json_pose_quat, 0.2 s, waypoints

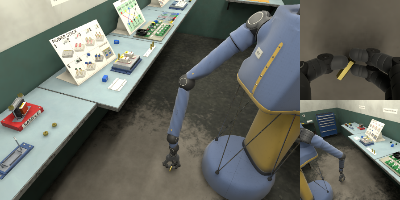R 531 -80 28, 0 0 -100, -100 6 0, 2, tips 0 -15 159, 15 8 159, -15 12 160. Base. Camera 859 899 1579, -10 -77 -63, -99 11 3
{"arm": {"position": [0.531, -0.080, 0.028], "rotation": [0.001, 0.687, -0.727, -0.001], "gripper": 0.002, "thumb": [0.000, -0.015, 0.159], "index": [0.015, 0.008, 0.159], "middle": [-0.015, 0.012, 0.160]}, "base": [0.000, 0.000, 0.000]}

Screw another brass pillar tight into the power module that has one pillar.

{"arm": {"position": [0.531, -0.080, 0.031], "rotation": [0.002, 0.687, -0.727, -0.002], "gripper": 0.000, "thumb": [0.000, -0.012, 0.157], "index": [0.015, 0.009, 0.159], "middle": [-0.015, 0.008, 0.158]}}
